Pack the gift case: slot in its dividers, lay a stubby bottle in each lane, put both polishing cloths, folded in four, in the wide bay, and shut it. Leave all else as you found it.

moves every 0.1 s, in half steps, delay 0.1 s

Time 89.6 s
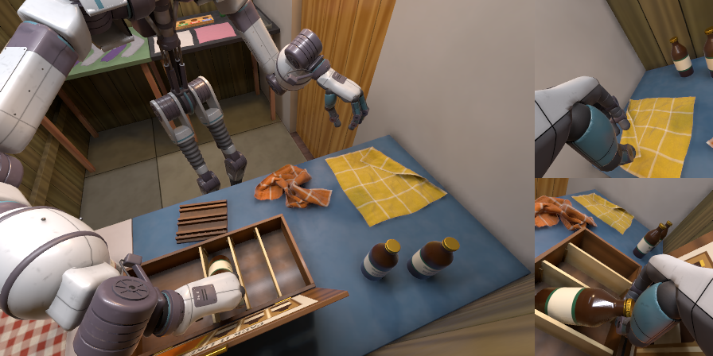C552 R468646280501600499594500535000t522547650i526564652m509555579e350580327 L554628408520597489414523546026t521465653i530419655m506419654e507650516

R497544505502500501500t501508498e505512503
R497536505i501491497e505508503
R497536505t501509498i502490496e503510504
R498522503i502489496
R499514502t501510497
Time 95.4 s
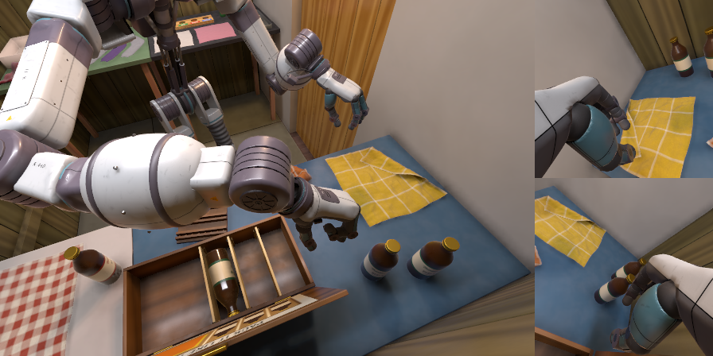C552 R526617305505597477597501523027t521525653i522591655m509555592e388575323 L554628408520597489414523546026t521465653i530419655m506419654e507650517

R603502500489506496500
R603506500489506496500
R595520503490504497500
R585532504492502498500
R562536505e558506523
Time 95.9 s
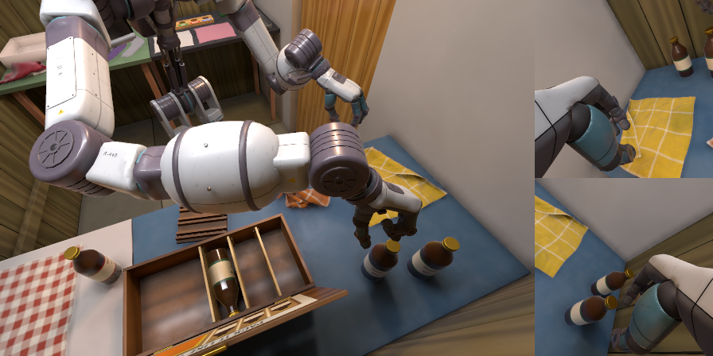C552 R553618305506595469598500518027t521525653i522591655m509555592e414575328 L554628408520597489414523546026t521465653i530419655m506419654e507650517

R539530504497500498500
R516516500
hold
hold
hold
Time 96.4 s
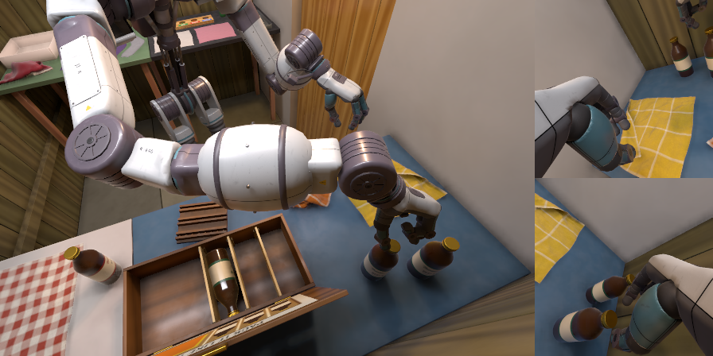C552 R563624306506594466598500518027t521525653i522591655m509555592e423577332 L554628408520597489414523546026t521465653i530419655m506419654e507650517

R500516500t500501500i500499500
R500528500t500504500i500496500
R498538499
R498536499t500505500i500496500
R498536499t500504500i500496500
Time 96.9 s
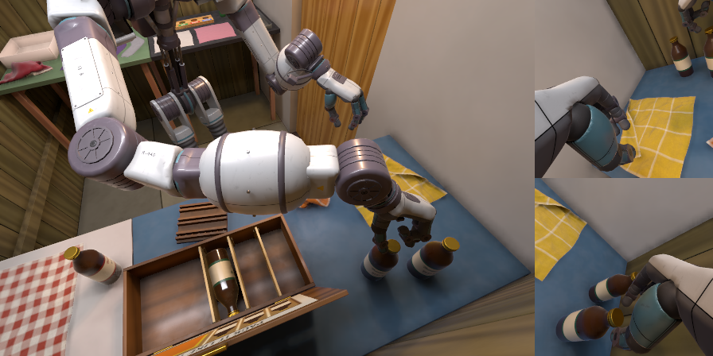C552 R563629306506594466598500518023t521528653i522588655m509555592e423579333 L554628408520597489414523546026t521465653i530419655m506419654e507650517

R500530500t500504500i500496500
R500516500t500504500i500496500
Rt500504500i500496500
Rt500504500i500496500
Rt500504500i501496500
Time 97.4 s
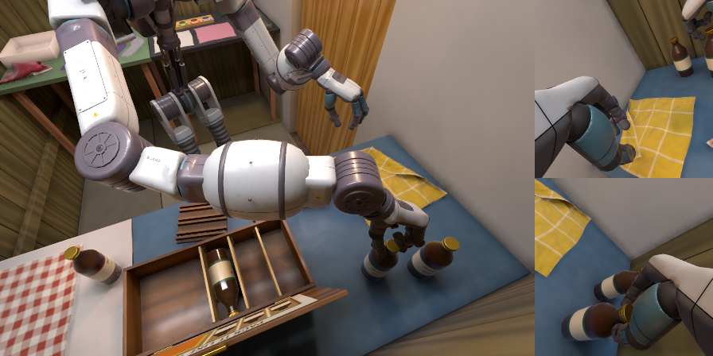C552 R563635306506594466598500518015t521533653i523583655m509555592e423582334 L554628408520597489414523546026t521465653i530419655m506419654e507650517

Rt500499500i501495500
Ri501495500
hold
Rt500502500i499500500
Rt501510498i501494498m500500499
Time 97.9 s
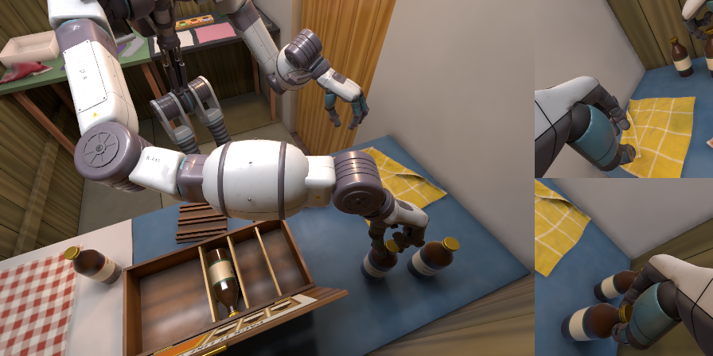C552 R563635306506594466598500518012t521533654i524577655m509555592e423582334 L554628408520597489414523546026t521465653i530419655m506419654e507650517

Rt501514497i501490497m500499496
R500498500t501510498i501491498
R500484500t501510498i501491498m500500496
R499464502m500500496
R496436511t501512497i502489496m500500496e492470486
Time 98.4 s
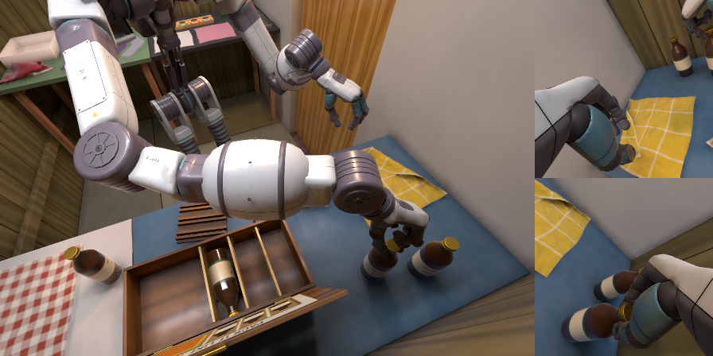C552 R563634306506594466598500518009t521536653i524576655m509554588e423582334 L554629408520597489414523546026t521465653i530419655m506419654e507650517

R490414526t501514497i502487496m500500496e487462481
R481404538t501516496i503485495m500500496e481462480
R470406538502500501500t501518495i502484495m500500496e474464481
R444422530505498503500t501519494i503482493m500500496e452472475
R418446520510496503500t502520494i503481493e429482472
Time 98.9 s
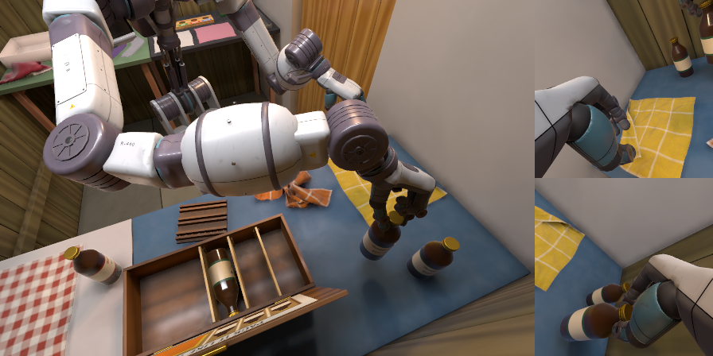C552 R558612313507594466598500518008t521536653i524576655m509554582e418573329 L554628408520597489414523546026t521465653i530419655m506419654e507650517

R398478510511494504500m500501498e410496472
R390492500511492504500e401502477
R388500499513492505500e398504482
R388502499513494505500e397502488
R390500500513494505500e398498493
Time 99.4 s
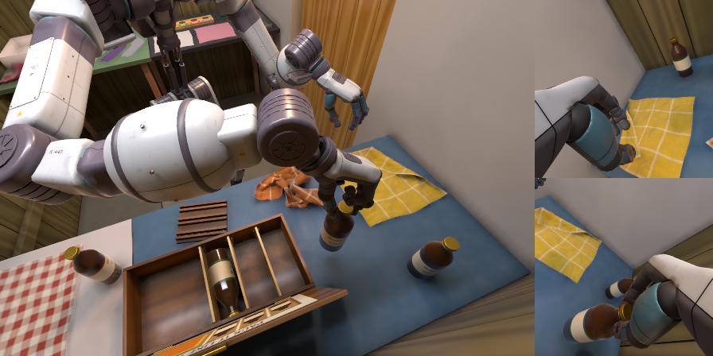C552 R530608315506597475597500524009t521536653i524576654m509555579e394572323 L554628408520597489414523546026t521465653i530419655m506419654e507650516

R389500497513494505500e399496496
R388506499513494505500e399496501
R389504497513494505500e400494503
R389500497514492503500e401490509
R391504498513492505500e405488511
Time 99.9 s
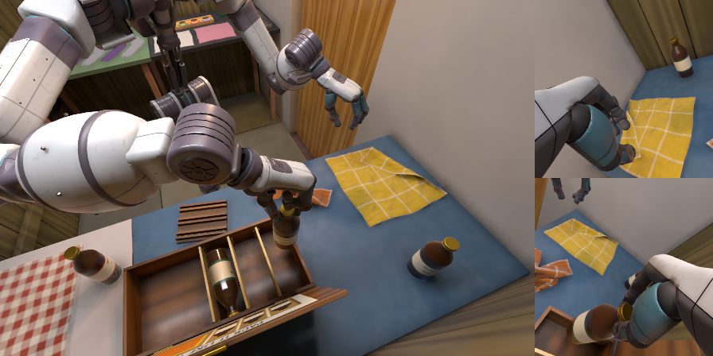C552 R501608316504599485596500529009t521536653i524576654m509555579e367571322 L554628408520597489414523546026t521465653i530419655m506419654e507650517

R401502497511494504500e415486512
R416502499511496504500e429486513
R436500499510496503500
R457498499
R478502499
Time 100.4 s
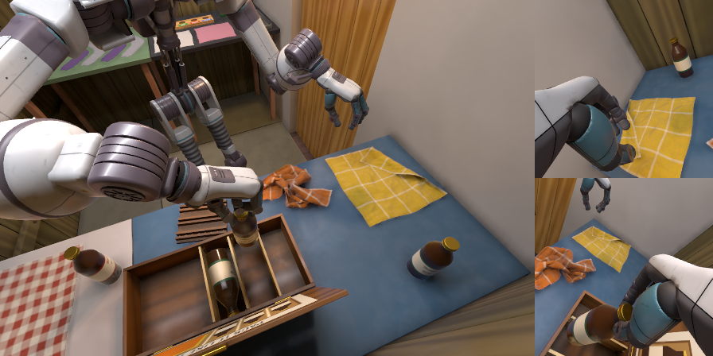C552 R479609316503600494594499534009t521536653i524576654m509555579e345568326 L554628408520597489414523546026t521465653i530419655m506419654e507650517

R493500501
hold
R500496500502500501500
hold
R500500500
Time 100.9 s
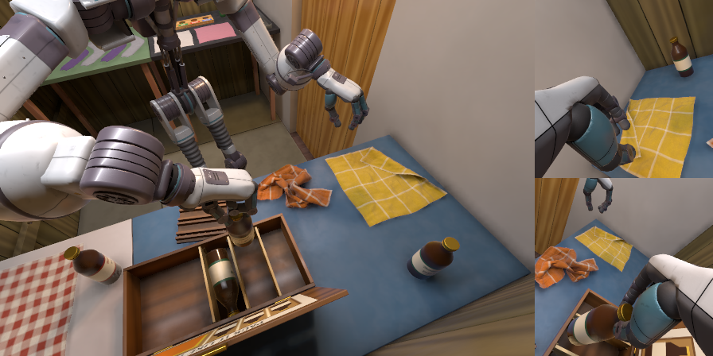C552 R477610316502600495594500534009t521536653i524576654m509555579e343567326 L554628408520597489414523546026t521465653i530419655m506419654e507650517

R505514496
R509532491
R508552493
R504564497
R500566500
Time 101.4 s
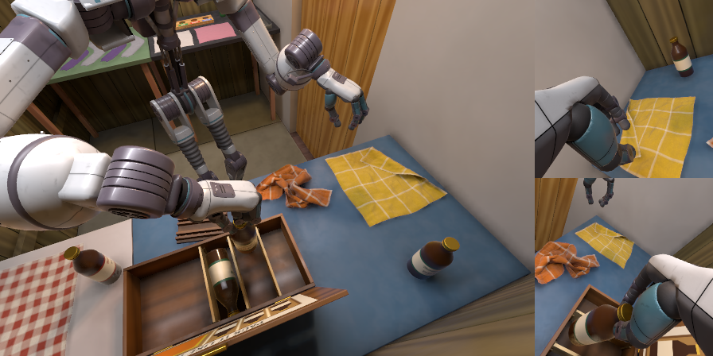C552 R478619314502600495594500534009t521536653i524576654m509555579e344570326 L554628408520597489414523546026t521465653i530419655m506419654e507650517

R500558500
R501544498500500500500e503510502
R502532492
R508516473497500498500
R513510457494500499500
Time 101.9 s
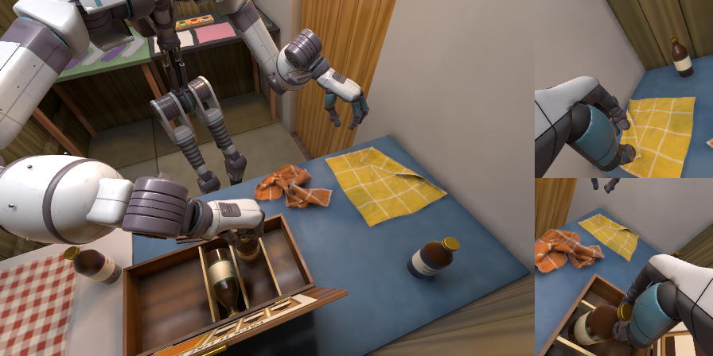C552 R479632313502600495594500534009t521536653i524576654m509555579e345575327 L554628408520597489414523546026t521465653i530419655m506419654e507650516

R518504448492500498500
R518508448492500498500
R515516449492500498500
R515522449492500498500
R516530451492500498500
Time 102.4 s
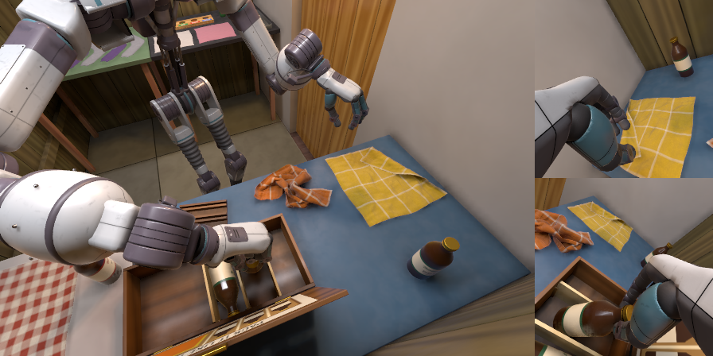C552 R484635299504599488594500535009t521536653i524575654m509555579e351577327 L554628408520597489414523546026t521465653i530419655m506419654e507650517

R515536453492500498500e521510500
R513540457490500497500t504520494i502483494e519512499
R510544462492500498500e515516502
R506544478e515518502
R502536492502500501500e512514502
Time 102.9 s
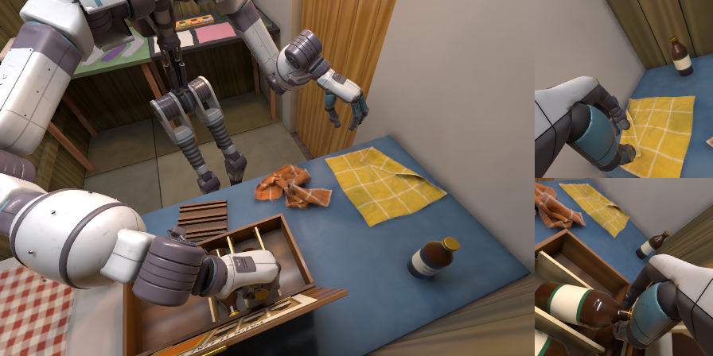C552 R487644287507598483594500535008t521537653i524576654m509555579e357581326 L554629408520597489414522546026t521465653i530419655m506419654e507650517

R497532505507500504500e510512503
R494530515511500504500e510512503
R496530516513500505500e511512504
R495534513515500506500t504518495i503481494e514514503
R496532511510500506500e512512502
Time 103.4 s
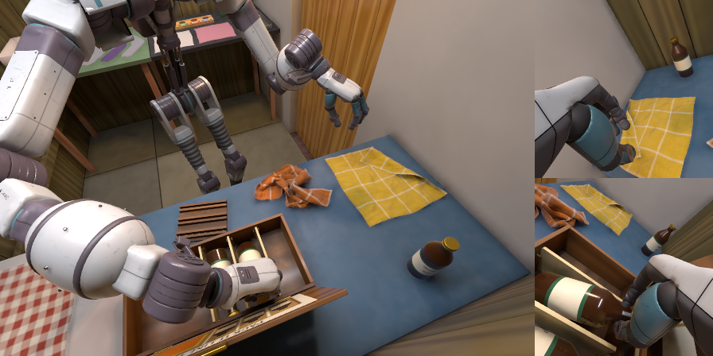C552 R487651288503600492594500534007t521538653i524576654m509555579e361584327 L554628408520597489414523546026t521465653i530419655m506419654e507650517

R497522505507500504500e511510501
R499516502506500501500e511506501
R499518502506500501500
R499510502502500501500
hold
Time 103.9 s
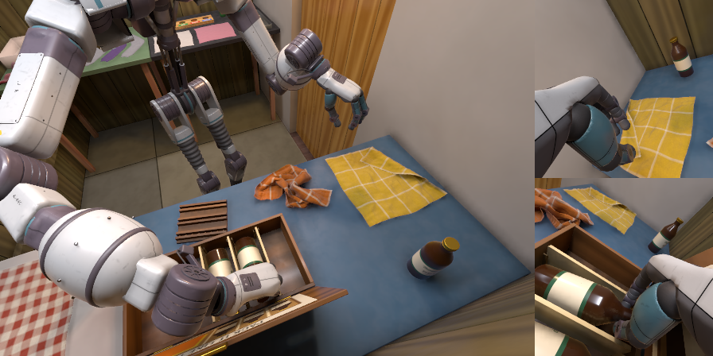C552 R486657289501600499594500534007t521538653i524575654m509555579e364587327 L554628408520597489414523546026t521465653i530419655m506419654e507650517

R501500503
hold
hold
R498500503
R496500507
R495502509
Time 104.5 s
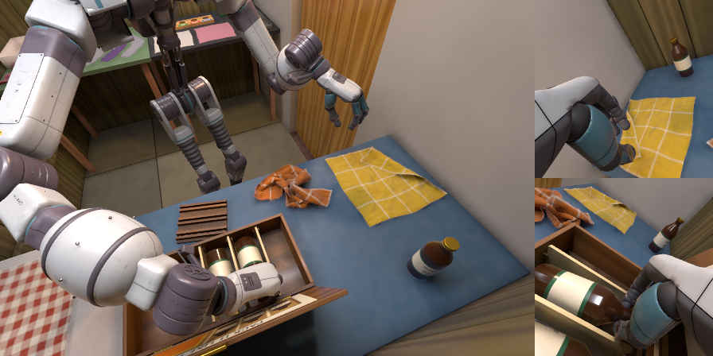C552 R486658290501600499594500534007t521538653i524575654m509555579e364587328 L554628408520597489414523546026t521465653i530419655m506419654e507650517

R498502508
hold
hold
hold
Rt501509498i501491497
R499496502t499500500i500499500
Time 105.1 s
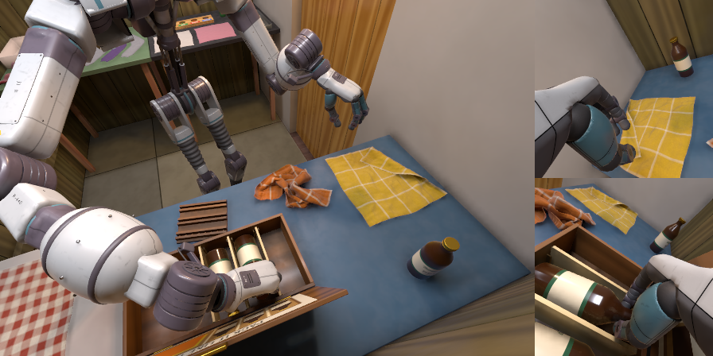C552 R486658291501600499594500534007t521538653i524575654m509555579e363587328 L554628408520597489414523546026t521465653i530419655m506419654e507650517

Rt500499500i500501500
R500496500
R500494500t501500500i500501500
R500490500t501500500
R499480502t501496500i500505500m500500501
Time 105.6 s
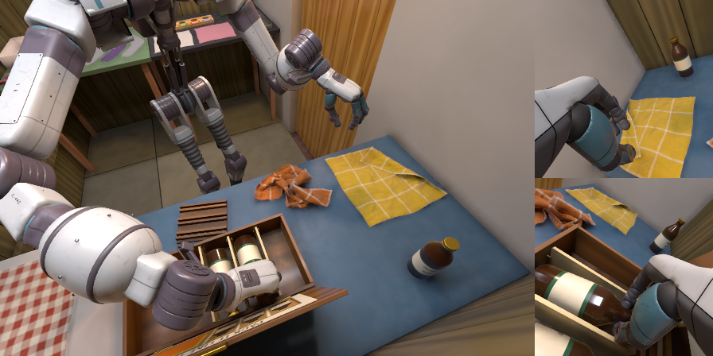C552 R486657291501600498594500534011t521535653i523578655m509555579e363587328 L554628408520597489414523546026t521465653i530419655m506419654e507650517

R498466503t501491499i499510499m500499506
R495446513t500490500i498512500m500499505
R494428524t500494500m500500507
R507418532498500499500i499503500m500500508
R532418534497502498500e507468488
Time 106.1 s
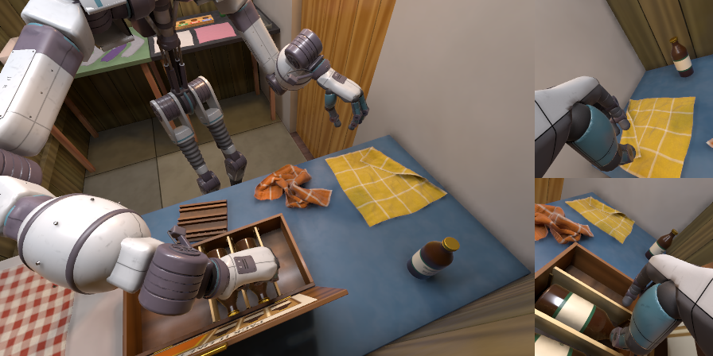C552 R485644294501600498594500534026t522526653i522590655m509554586e359583327 L554628408520597489414523546026t521465653i530419655m506419654e507650517

R566436525496504500500m500500505
R593460518494504499500
R608480512492504498500
R610482509490504497500
R607480510489506496500e592494496
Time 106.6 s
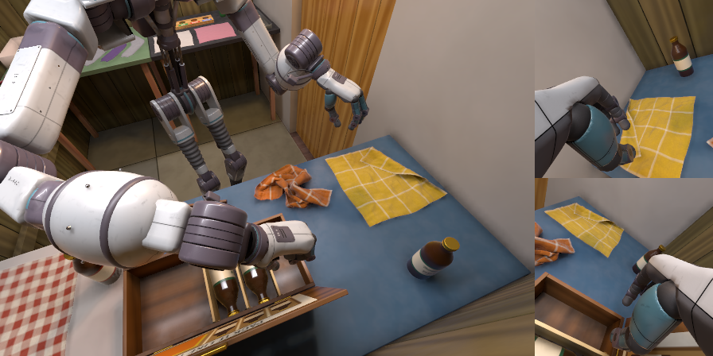C552 R506631299502600492595500531026t522526653i522590655m509554592e371579324 L554629408520597489414523546026t521465653i530419655m506419654e507650517

R606480511489506496500e590490500
R607480510489504496500
R607482510490504497500
R607484510490506497500
R610482509489506496500
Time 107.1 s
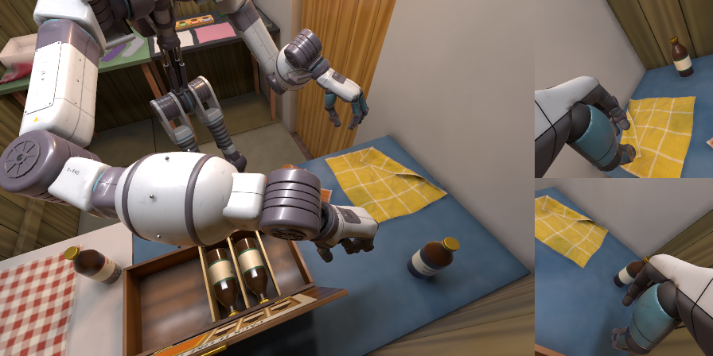C552 R535626302504599484596501526026t522526653i522590655m509554592e397578325 L554628408520597489414523546026t521465653i530419655m506419654e507650517

R609482510488504498500
R607482510488504498500e598478525
R607484510489506496500e598476530
R608484508489506496500e600478538
R610482509489506496500e604476547
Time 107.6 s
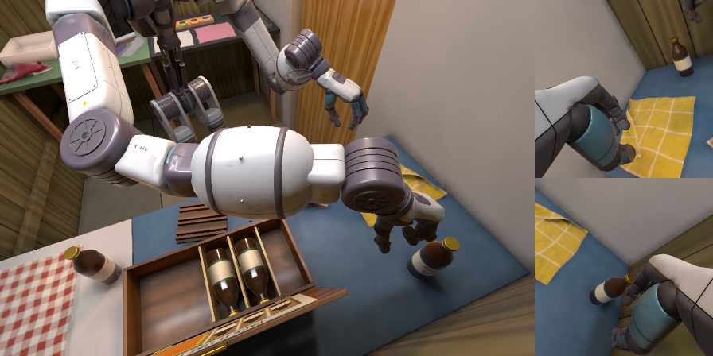C552 R564621304505597475598501522026t522526653i522590655m509554592e424573332 L554628408520597489414523546026t521465653i530419655m506419654e507650516

R607488510489504496500e605476554
R603502509489504496500e603480565
R594520509490504497500e601488573
R570530507e580494566
R544532504
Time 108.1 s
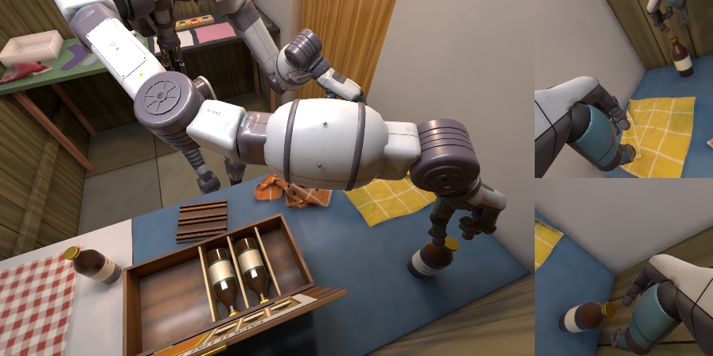C552 R591621306505594467598501518026t522526653i522590655m509554592e453567348 L554628408520597489414523546026t521465653i530419655m506419654e507650517

R520518497
hold
hold
hold
R502514501t500502500i500499500
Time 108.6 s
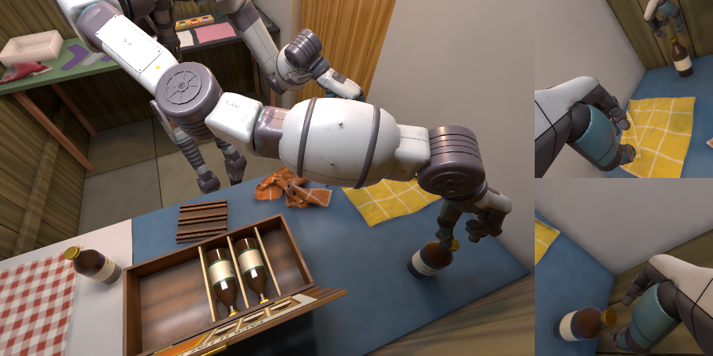C552 R595624306506594466598500518026t522526653i522590655m509554592e461567355 L554628408520597489414523546026t521465653i530419655m506419654e507650517

R502528501t500505500i501496500
R500538500
R498538499t500504500i501496500
R498534499t500504500i500496500
R500528500i500496500
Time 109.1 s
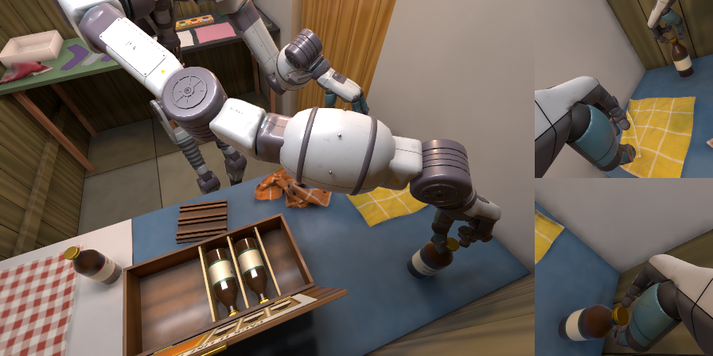C552 R595632307506594466598500518019t522531653i523586655m509554592e462570357 L554628408520597489414523546026t521465653i530419655m506419654e507650517

R500518500t499504500i500496500
Rt499504500i500496500
Ri500496500
Rt500499500i500496500
Ri500496500
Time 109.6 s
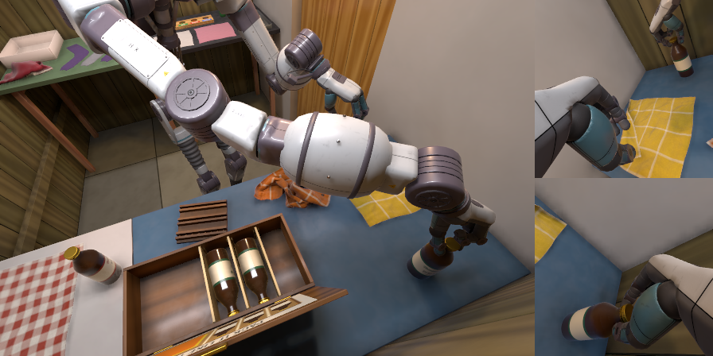C552 R595635306506594466598500518012t521535653i523580655m509554592e462572358 L554628408520597489414523546026t521465653i530419655m506419654e507650517

R500500500i500496500
Ri500496500
Rt501505499i501496499
Rt501512498i501491497m500500497
Ri501491497m500499496
R500498500t501512498i502489497
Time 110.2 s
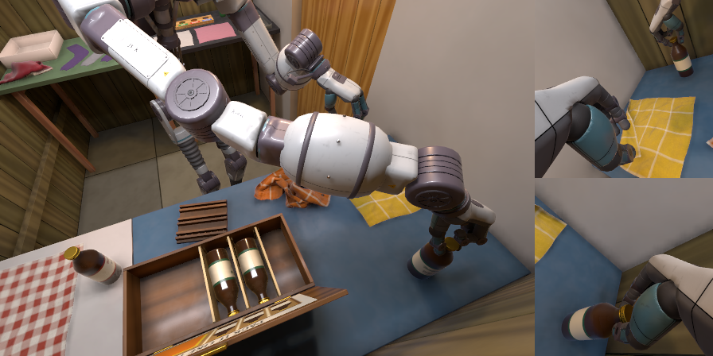C552 R595635307506594466598500518010t521535653i524576655m509554591e462572358 L554628408520597489414523546026t521465653i530419655m506419654e507650517

R499482502t501512497m500500496
R498464503i502488496m500500496
R495436513t501513497i502486496m500500496
R490414526t501515496i502484495m500500496e465472460
R479404537t501517495i502483494m500500496e456468452
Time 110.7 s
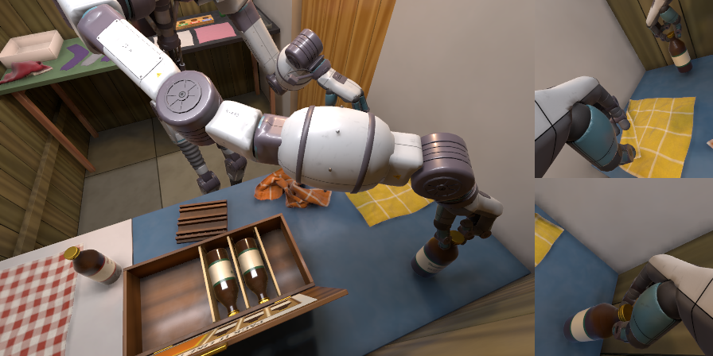C552 R594627308506594466598500518009t521536653i524576655m509554585e459570354 L555628407520597489414523546026t521465653i530419655m506419654e507650516

R469404540503498499500t502519494i503481493m500500496e450470449
R444424535506496501500t502520494m500500497e431484443
R416448524508496502500m500501497e412496437
R396476513511496504500e400510437
R389488509511494504500e396514444
